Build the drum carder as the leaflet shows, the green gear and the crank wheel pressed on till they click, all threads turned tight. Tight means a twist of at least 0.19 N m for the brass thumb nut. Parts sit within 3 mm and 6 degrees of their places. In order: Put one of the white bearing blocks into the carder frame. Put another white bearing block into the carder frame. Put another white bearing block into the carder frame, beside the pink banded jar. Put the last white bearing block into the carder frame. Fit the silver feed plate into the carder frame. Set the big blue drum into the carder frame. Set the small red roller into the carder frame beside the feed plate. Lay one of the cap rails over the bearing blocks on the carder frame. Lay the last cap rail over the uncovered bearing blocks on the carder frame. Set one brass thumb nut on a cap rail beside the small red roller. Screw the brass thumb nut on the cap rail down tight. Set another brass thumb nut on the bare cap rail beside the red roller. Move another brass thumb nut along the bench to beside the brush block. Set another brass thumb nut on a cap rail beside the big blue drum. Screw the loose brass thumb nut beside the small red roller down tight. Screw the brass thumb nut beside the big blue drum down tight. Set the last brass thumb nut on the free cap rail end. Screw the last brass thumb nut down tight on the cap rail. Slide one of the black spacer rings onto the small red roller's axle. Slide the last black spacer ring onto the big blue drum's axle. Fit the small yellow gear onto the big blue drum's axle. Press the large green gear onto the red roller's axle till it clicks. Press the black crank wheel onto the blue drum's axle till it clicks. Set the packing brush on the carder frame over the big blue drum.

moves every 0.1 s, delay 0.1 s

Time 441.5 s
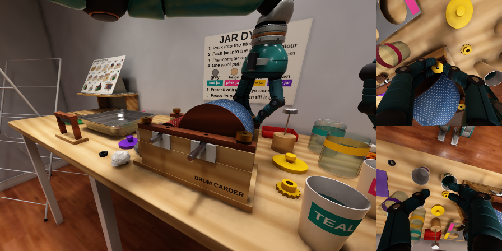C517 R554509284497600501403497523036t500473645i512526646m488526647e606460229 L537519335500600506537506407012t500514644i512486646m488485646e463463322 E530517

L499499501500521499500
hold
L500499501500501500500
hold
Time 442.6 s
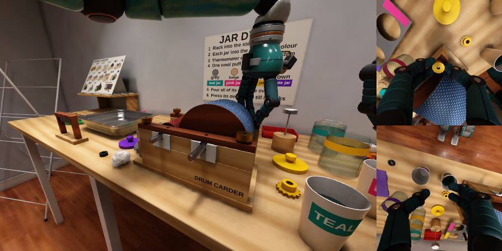C517 R554509284497600501403497523036t500473645i512526646m488526647e606460229 L537519335501600506523506403019t500519645i512484646m488482646e462463322 E530517

L501500500500465500500t500506500i500493500
L501500500499466500500t500504500i500496500m500497500
L500500500500479500500t500501500
L500501500500493500500
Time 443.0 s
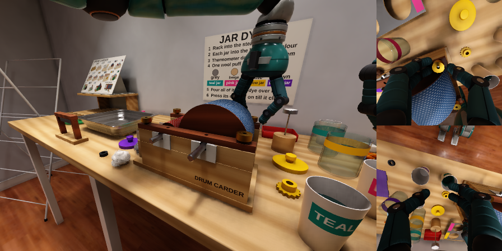C517 R554509284497600501403497523036t500473645i512526646m488526647e606460229 L537518336499600506565505424030t500524645i512477646m488478646e464462321 E530517

hold
hold
Lt500497500i500503500m500504500
Lt500496500i500504500m500505500
hold
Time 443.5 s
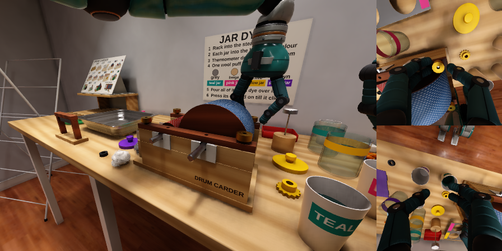C517 R554509284497600501403497523036t500473645i512526646m488526647e606460229 L537519336499600506567505426027t500522645i512478646m488479646e464463321 E530517

Lt500496500i500504500m500505500
Lt500496500i500504500m500505500
Lt500496501i500504501m500501500
Lt500501501i500504501m500499500
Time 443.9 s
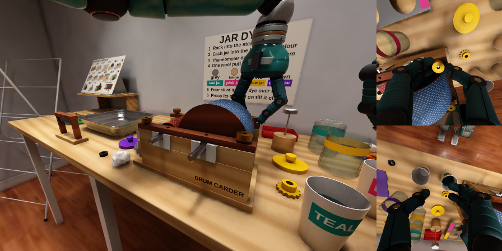C517 R554509284497600501403497523036t500473645i512526646m488526647e606460229 L537519336499600506567505426018t500518645i512483646m488483647e464463321 E530517

Li500505500
Lt500493497i500505498m500507498
Lt500478490i500515493m500518493
L500500499500502500500t500475488i500518492m500520492
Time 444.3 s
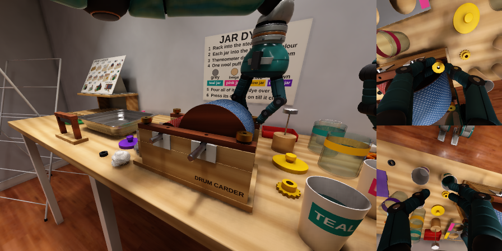C517 R554509284497600501403497523036t500473645i512526646m488526647e606460229 L537519336499600506567505426015t500517645i512486646m488484647e464463321 E530517

L500499499500515500500t500475487i500519491m500520491
L499499500500529500500t500474486i500521490m500521490
L499499500500535500500t500474486m500522490
L499499500500533500500t500473485
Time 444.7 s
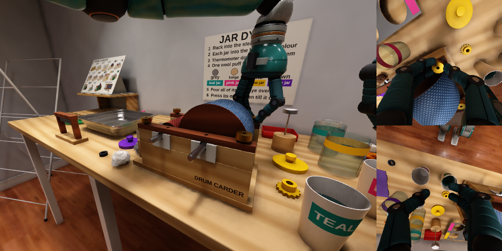C517 R554509284497600501403497523036t500473645i512526646m488526647e606460229 L537519335500600506537506407013t500515645i512486646m488485646e463463322 E530517

L499499500500521500500i500522489m500523490
L499499500500508500500t500472484
Li500523489m500524489
Lt500471483i500524488
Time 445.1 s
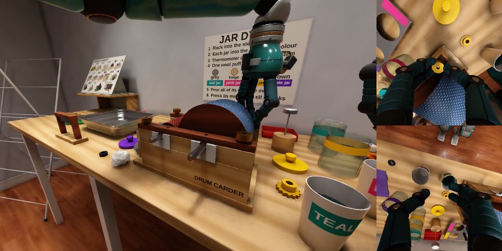C517 R554509284497600501403497523036t500473645i512526646m488526647e606460229 L537519335501600506519506402014t500516645i512486646m488484646e462463322 E530517

Lt500477488i500518492m500519492
Lt500492497i500506498m500506498
L500499500t500501500i500499500m500499500
Lt500502500i500498500m500498500
L500499500500497500500t500503500i500497500m500497500
L500500500500485500500t500503500i500496500m500496500
L501500500500472500500t500505500i500493500m500495500
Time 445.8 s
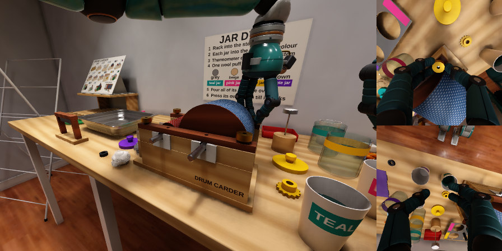C517 R554509284497600501403497523036t500473645i512526646m488526647e606460229 L537519335501600506528506404020t500519645i512483646m488481646e462463322 E530517

L501500500500465500500i500495500
L501500500500466500500
L500501500500479500500
L500501500500493500500
